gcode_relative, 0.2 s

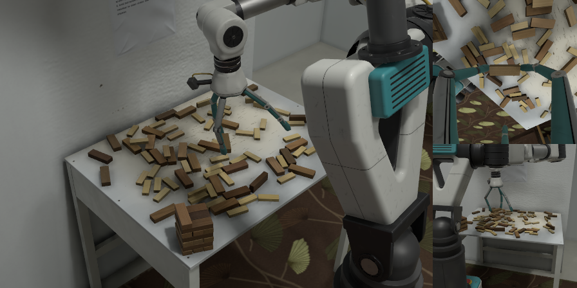R 485 -129 117, -4 -6 -100, 31 -95 4, 139, tips 0 -45 199, 39 22 199, -119 69 177. Base. Camera -222 681 881, 55 -59 -59, -73 -69 1

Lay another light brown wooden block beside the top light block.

G91 G1 X-27.5 Y54.7 Z-0.3 A0.1 B-0.2 C3.1 S123.9
